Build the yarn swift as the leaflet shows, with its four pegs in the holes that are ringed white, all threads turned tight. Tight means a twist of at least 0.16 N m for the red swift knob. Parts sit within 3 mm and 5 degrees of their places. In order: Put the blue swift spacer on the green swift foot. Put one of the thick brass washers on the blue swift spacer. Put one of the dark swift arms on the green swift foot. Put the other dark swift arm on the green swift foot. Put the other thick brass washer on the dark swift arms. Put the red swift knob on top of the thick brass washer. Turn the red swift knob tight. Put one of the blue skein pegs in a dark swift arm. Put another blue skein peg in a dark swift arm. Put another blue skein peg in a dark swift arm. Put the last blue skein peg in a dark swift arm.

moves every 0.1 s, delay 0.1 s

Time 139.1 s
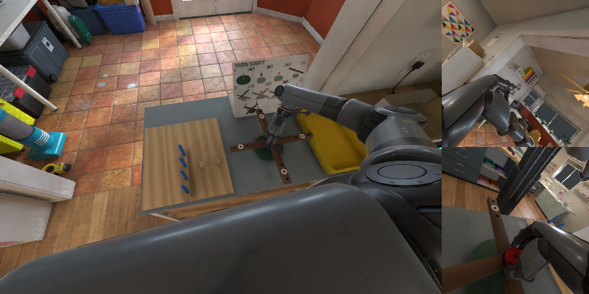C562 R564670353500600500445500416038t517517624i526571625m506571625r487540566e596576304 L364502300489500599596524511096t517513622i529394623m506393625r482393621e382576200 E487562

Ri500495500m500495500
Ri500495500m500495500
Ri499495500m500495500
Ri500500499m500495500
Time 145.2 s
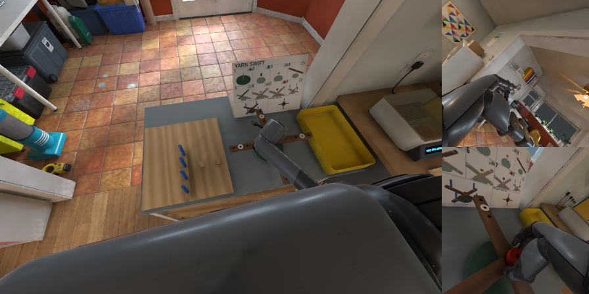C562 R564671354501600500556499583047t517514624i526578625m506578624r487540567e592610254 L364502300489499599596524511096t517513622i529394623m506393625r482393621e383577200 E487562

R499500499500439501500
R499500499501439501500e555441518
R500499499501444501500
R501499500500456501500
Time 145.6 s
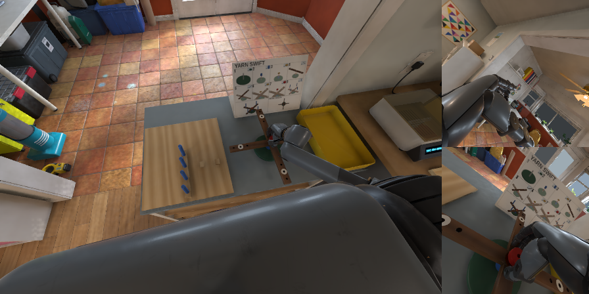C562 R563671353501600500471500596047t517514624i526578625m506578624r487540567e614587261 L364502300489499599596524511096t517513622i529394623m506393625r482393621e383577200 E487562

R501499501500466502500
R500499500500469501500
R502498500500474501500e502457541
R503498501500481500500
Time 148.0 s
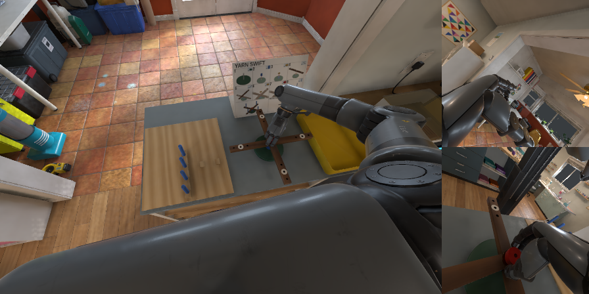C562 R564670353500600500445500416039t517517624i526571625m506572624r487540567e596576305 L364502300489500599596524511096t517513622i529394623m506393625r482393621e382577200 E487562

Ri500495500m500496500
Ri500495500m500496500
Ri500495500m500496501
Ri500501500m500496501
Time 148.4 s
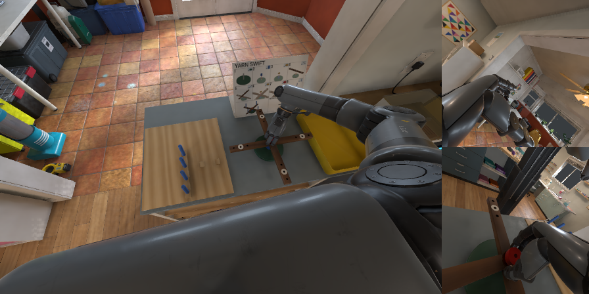C562 R565670353500600500445500416035t517516624i525567625m506568624r487540567e597576304 L364502300489500599596524511096t517513622i529394623m506393625r482393621e383577200 E487562

Ri500501500m500495500
Rm500494500
Rt500505499i500497499m500498499
Rt501509499i500495499m500497498r500500498
Rt501513498i499493498m500495497r500500497
Rt501510499
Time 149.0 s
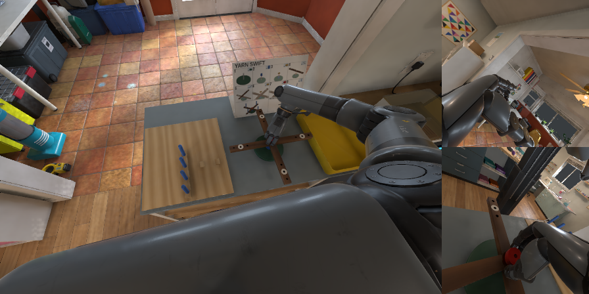C562 R565670353500600500445500416032t517518623i525567625m506565625r487540567e597576305 L364502300489500599596524511096t517513622i529394623m506393625r482393621e383577200 E487562

R500500500500507500500t500508499i500495499r500500497
R500500500500527500500r500500497
R500500500500545500500t501508499e525491479
R501500500500552501500r500500497
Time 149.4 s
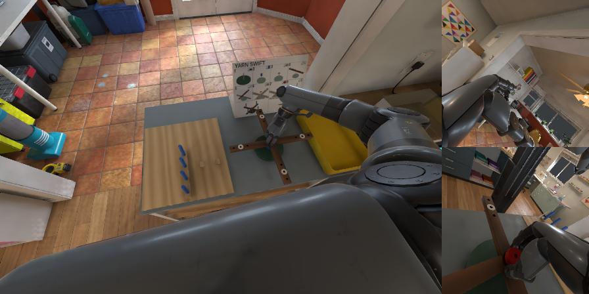C562 R565670353500600500432500427030t516519623i525567625m506565624r487540563e599576302 L364502300489500599596524511096t517513622i529394623m506393625r482393621e383577199 E487562

R501500500500554501500t502510499i500495499
R501500500500555501500t502511498i500494498m500494498r500500497e528480471
R501500499500551501500t502512498r500501497
R501500499500538501500
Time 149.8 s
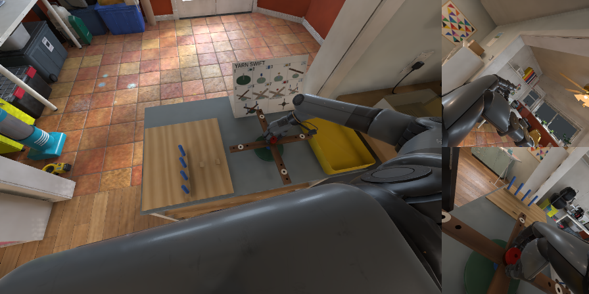C562 R564671353500600500400500506030t516519623i525567624m506565625r487540559e613567289 L364502300489500599596524511096t517513622i529394623m506393625r482393621e383577199 E487562

R500500498500528501500i499493499
R500501498500524500500r500501499
R501501499500523500500
R502501499500521500500
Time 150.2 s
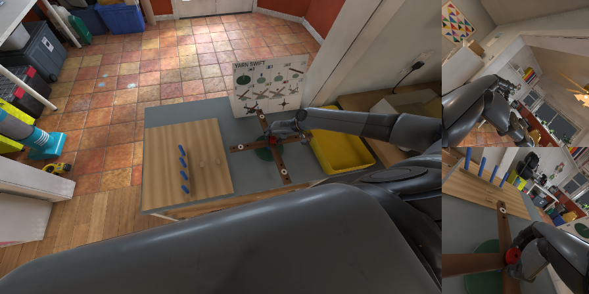C562 R564671353500600500410500543030t515519623i525566625m506565625r487542557e616562286 L364502300489500599596524511096t517513622i529394623m506393625r482393621e383577199 E487562

R500501498500517500500
R499501498500514501500
R498501497500513501500
R499500497500513501500t504511499r500501500
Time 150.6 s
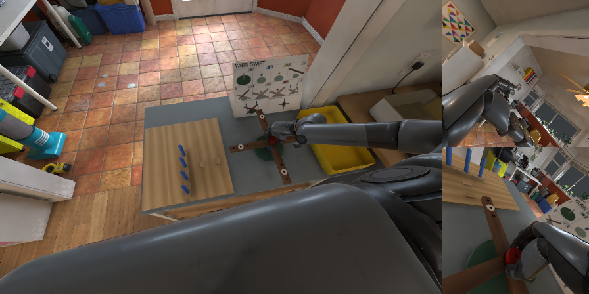C562 R564671353500600500426500567030t515519623i525566625m506565625r487542557e618563281 L364502300489500599596524511096t517513622i529394623m506393625r482393621e383577199 E487562

R499500498500513500500
R499500498500514500500
R499500498500514500500
R498501498500522500500
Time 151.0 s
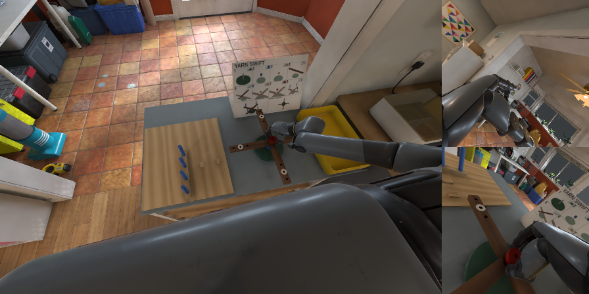C562 R564671353499600500440500580030t516519624i525566625m506565625r486543557e618573271 L364502300489500599596524511096t517513622i529394623m506393625r482393621e383577199 E487562

R498501499500538500500e480559452
R500500499500550500500t505512498
R500500498500555499500
R499500499500556499500e445556477
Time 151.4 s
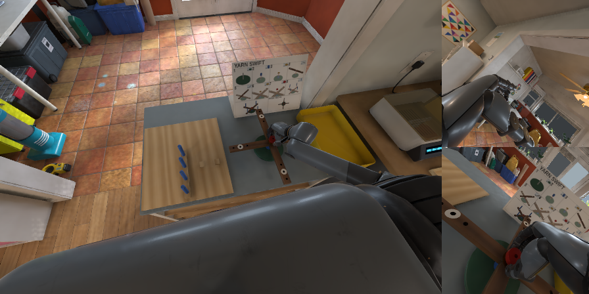C562 R564670354499600500482500598030t516519624i525566625m506565625r486543557e610592257 L364502300489500599596524511096t517513622i529394623m506393625r482393621e382576200 E487562

R498500499500556499500
R498500499500543499500
R499500499500521499500
hold
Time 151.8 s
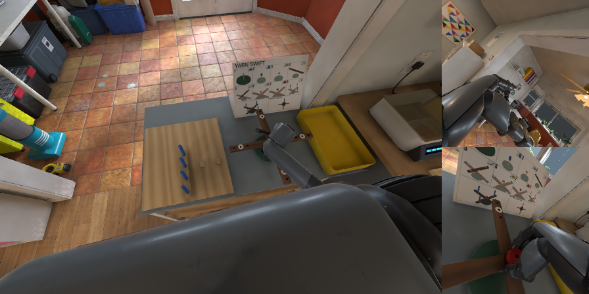C562 R564670354500600501553500585030t518520623i525566625m506567625r486543557e590611251 L364502300489500599596524511096t517513622i529394623m506393625r482393621e383577199 E487562

Rt501509498m500490497
hold
R500500498t501517496i499491497m500487495
Rt502527493i499486495m500483493
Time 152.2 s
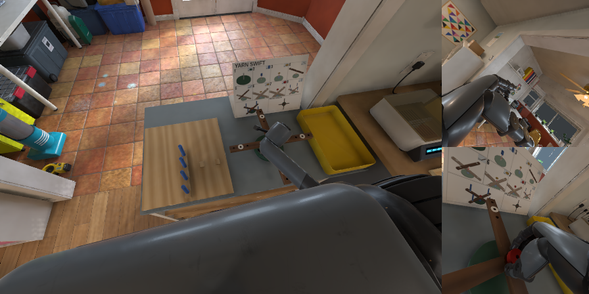C562 R564670354500600501558499582029t518520623i525565625m506567625r486543557e588612252 L364502300489500599596524511096t517513622i529394623m506393625r482393621e383577199 E487562

R500500498499503500500t503528492m500482492
R500500498500508500500t503529492i499485495m500480492
R501500498500513500500
R501500497499519500500
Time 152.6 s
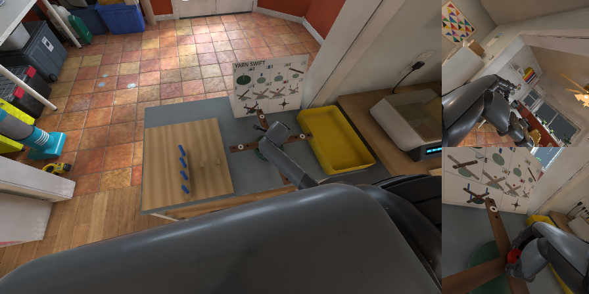C562 R564670354500600501563499577028t516521623i525564624m506567625r486543557e585614252 L364502300489500599596524511096t517513622i529394623m506393625r482393621e383577199 E487562

R501500497499521500500
R500500497499520499500e482507510
R500500496499516499500
R500500496499511500500
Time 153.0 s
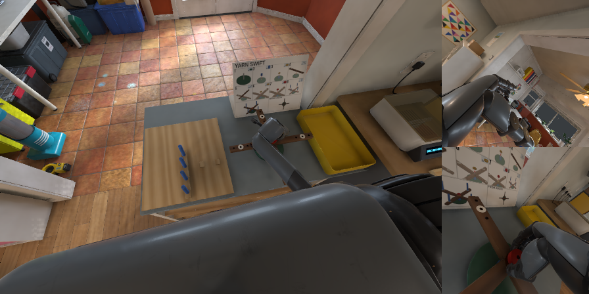C562 R564670354500600501580499560028t514521623i525563624m506567626r486543557e579616255 L364502300489500599596524511096t517513622i529394623m506393625r482393621e383577199 E487562

R500500496499507500500t508529491
hold
hold
Rt508523495i499490497m500484494
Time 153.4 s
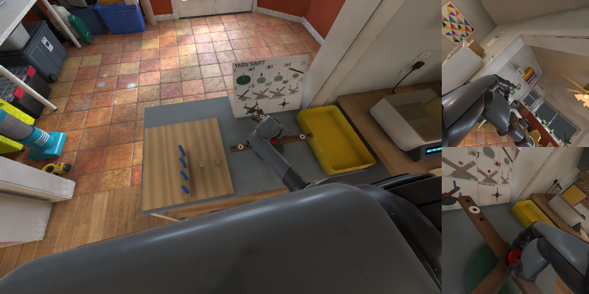C562 R564670354500600500586499552028t513521623i525563624m506568626r486543557e576617257 L364502300489500599596524511096t517513622i529394623m506393625r482393621e383577199 E487562

Rt503508499i500497499m500494498
Rt500499500i500501500m500501500
R500500496t500499500i500501500m500501500
Rt500498500i500501500m500501500
R500500498500501500500t500498500i500501500m500501500
Rt500495500i501506500m500506499r500499501
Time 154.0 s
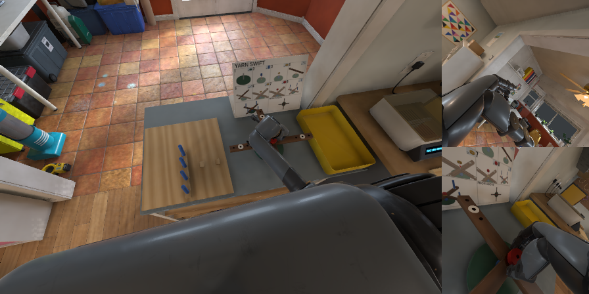C562 R564670354500600500586500551033t513519623i525566625m506571626r486543557e576617257 L364502300489500599596524511096t517513622i529394623m506393625r482393621e383577199 E487562

Rt502497500i501509499m500506498r500499505
Rt503500500i501509499m500504498
Rt503503500i500504500m500500499r500499505
Rm500499500r500499505
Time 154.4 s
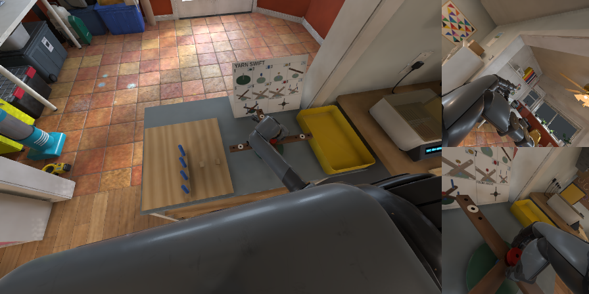C562 R564670354500600500586500551043t515516623i526575624m506576624r487542561e576617257 L364502300489500599596524511096t517513622i529394623m506393625r482393621e383577200 E487562

R500500500
Rt501501500i500499500r500499503
Rr500499502
hold
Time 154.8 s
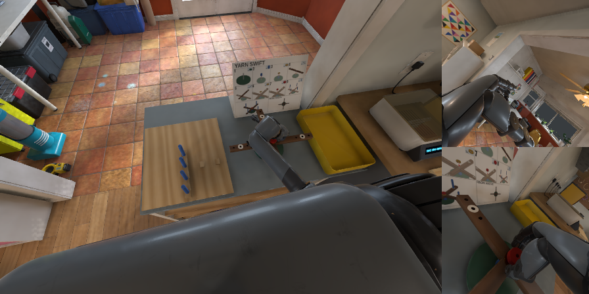C562 R564670354500600500586500551040t517519623i526575624m506575624r487540566e576617257 L364502300489500599596524511096t517513622i529394623m506393625r482393621e383577200 E487562

R500499500t500502500i500498500m500497500
R500495500t500503500i500499500m500499500
R500489500t501509499i500496500m500496499r500500498
R500481500t500501500i500499500m500499500r500501500
R499474499500499500500t500506499i500497499m500496499r500500499
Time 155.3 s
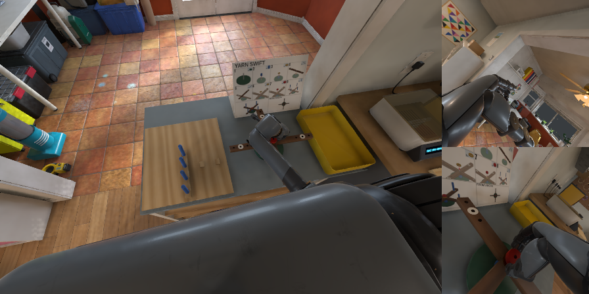C562 R564666354500600500586500551032t517523623i526572624m506572624r487540565e576617257 L364502300489500599596524511096t517513622i529394623m506393625r482393621e383577200 E487562

R492473499500496500500i500497500r500500497
R483476498500491500500t500498500i500501500m500501500r500500501
R470479497500482500500t500496501m500502501e509497500
R460481495500472500500
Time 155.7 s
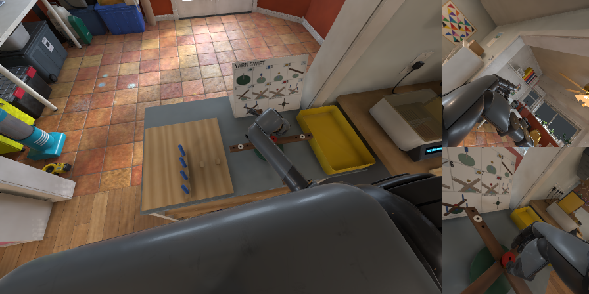C562 R559656353500600501581500559030t517525623i526571624m506571624r487540565e576617257 L364502300489500599596524511096t517513622i529394623m506393625r482393621e383577200 E487562

R453484494500466500500
R449487493500463500500
R446490493500462500500
R446492494500461500500e513493512
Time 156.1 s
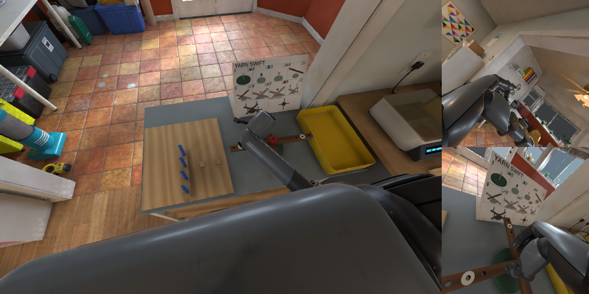C562 R535649350501600501536499593034t517521624i526573624m506572625r487540567e583614257 L364502300489499599596524511096t517513622i529394623m506393625r482393621e383577200 E487562

R446493494500461501500e512492517
R446494494500462501500e509493521
R446496494500462501500
R445497493499461501500
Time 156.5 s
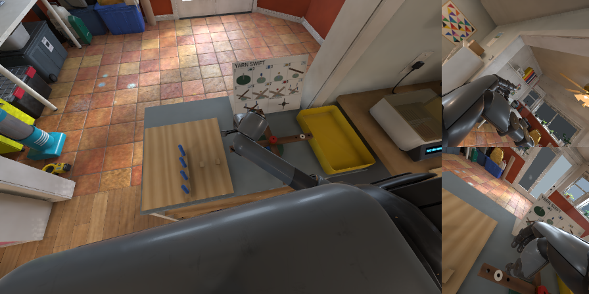C562 R515647348501600501487499599034t517521624i526573624m506572625r487540567e586612263 L364502300489500599596524511096t517513622i529394623m506393625r482393621e383576200 E487562

R445498493499461501500
R446499494500462501500
R446501494500462501500
R446502494500461501500
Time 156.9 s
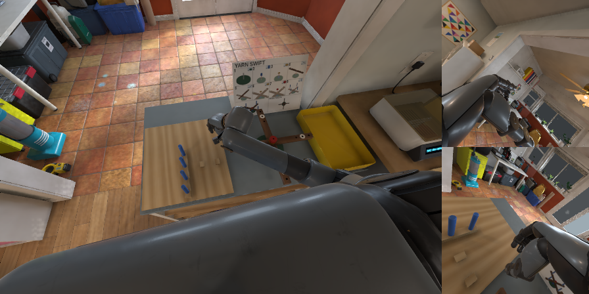C562 R489647344501600500430500572034t517521624i526573624m506572625r487540567e583608281 L364502300489500599596524511096t517513622i529394623m506393625r482393621e383576200 E487562

R445503494500461501500
R446504494500462501500
R447507494499463501500
R449509495499464501500
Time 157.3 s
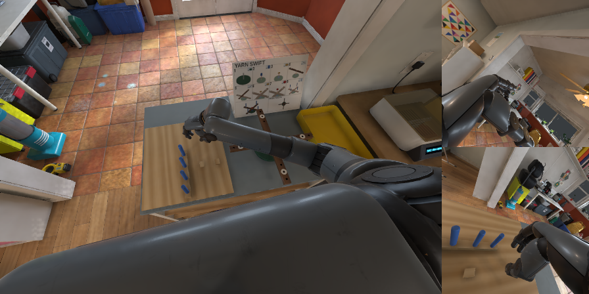C562 R467649341501600500403501523034t517521624i526573624m506572625r487541567e571601300 L364502300488500599596524511096t517513622i529394623m506393625r482393621e383576200 E487562

R456512496500468502500
R467514496500475501500
R480512497500483501500
R491509499500490501500
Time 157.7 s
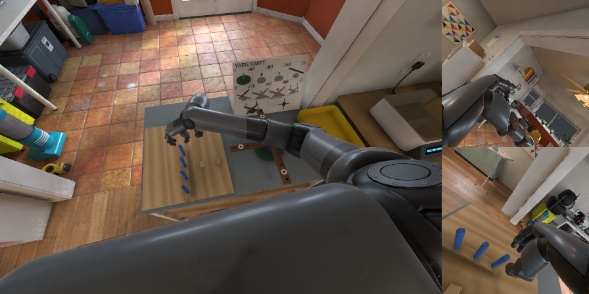C562 R453655339500600500401500485034t517521624i526573624m506572625r487541567e556596309 L364502300488500599596524511096t517513622i529394623m506393625r482393621e383576200 E487562

R498505500500495501500
R500502500
hold
hold
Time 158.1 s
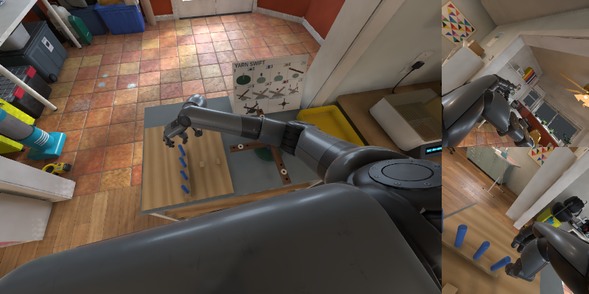C562 R452656340499600500402499480034t517521624i526573624m506572625r487541567e554596309 L364502300489500599596524511096t517513622i529394623m506393625r482393621e383576200 E487562

hold
R500505500t500505500i500496500m500495500
R501511499
R501518499i500496500
R500522500500499500500t500503499i500499500
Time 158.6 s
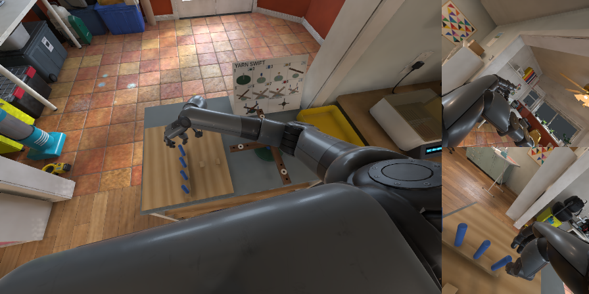C562 R452659339499600500402500480027t517525624i526569624m506568625r487541567e554597308 L364502300489500599596524511096t517513622i529394623m506393625r482393621e383576200 E487562

R500519500t501512497i500496499m500495498r500500498
R500513500500500500500t500504500i500497500m500495500r500499500
R500507500t500501501i499491501
R500503499t499499502i500498501m500497501r500500501
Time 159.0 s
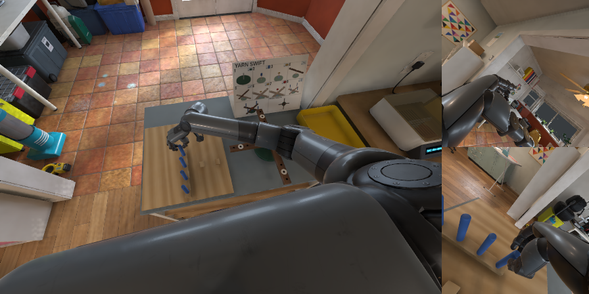C562 R452666339500600500402500480015t517533622i525566624m506564624r487540566e552598307 L364502300489500599596524511096t517513622i529394623m506393625r482393621e383576200 E487562

Rt500502500i500496500m500496500
R500500500i500497499m500498499
Rt501513496i499491498m500494498r500500498
Rt501515495i499490497m500493497r500500497
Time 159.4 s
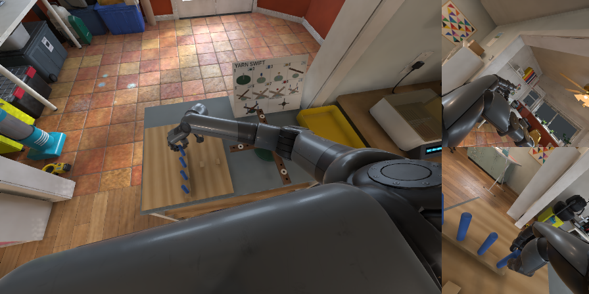C562 R452667339500600500402500480013t517532623i525562625m506561625r487540567e552598307 L364502300489500599596524511096t517513622i529394623m506393625r482393621e383576200 E487562

R500499500t501512496i499493498
R500494500r500500497
R501488500t501509498i500495499m500495498r500500497
R502480500t501508498
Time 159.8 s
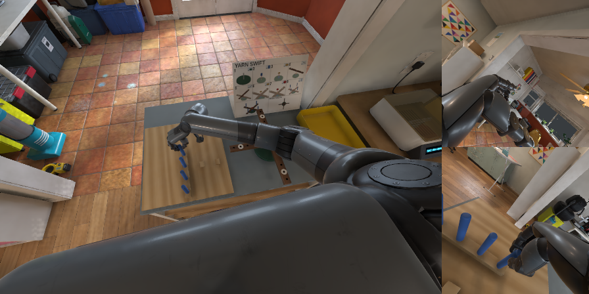C562 R452666339500600500402500480009t517534623i525559624m506560624r487540564e552598307 L364502300489500599596524511096t517513622i529394623m506393625r482393621e383576200 E487562

R505473501500501500500m500496498r500500497
R514471502500503500500t501507498i500496499
R524472503500506500500t501506498i500497499m500497499r500500497
R537475505500512500500
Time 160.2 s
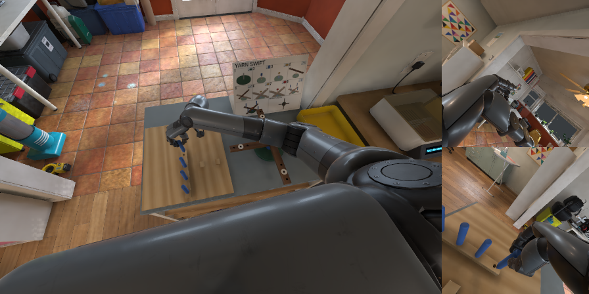C562 R455656340499600500402500482010t516533623i525559625m506560624r487540560e558596308 L364502300489500599596524511096t517513622i529394623m506393625r482393621e383576200 E487562

R546477506500516500500t501509497i500496498m500496498r500501498
R552481506499519501500t502517495i499491497m500492497
R553484507499519501500t503526490i499486495m500487494r500502500
R554487507500519500500t504527489i499486495r500502499
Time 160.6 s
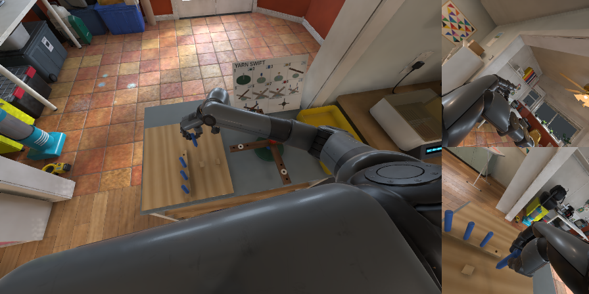C562 R475645343498600500400498507009t517534623i525559624m506560624r487541558e582595301 L364502300489500599596524511096t517513622i529394623m506393625r482393621e383576200 E487562

R554489508500520500500i499485494m500486493
R554491508500520500500
R555491507500520500500
R555492507500520500500
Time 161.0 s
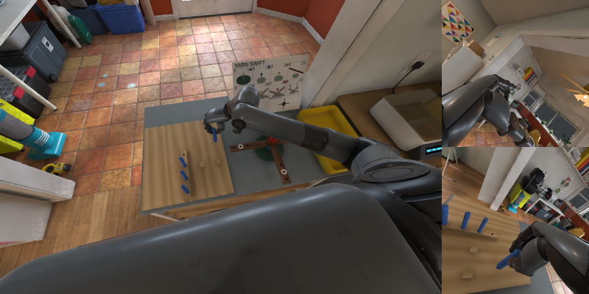C562 R499640346498600502407498536008t517535623i525558624m506560624r486543557e600591288 L364502300489500599596524511096t517513622i529394623m506393625r482393621e383576200 E487562

R554494507500519500500
R554495507500519500500
R554495507500519500500
R555496508500520500500
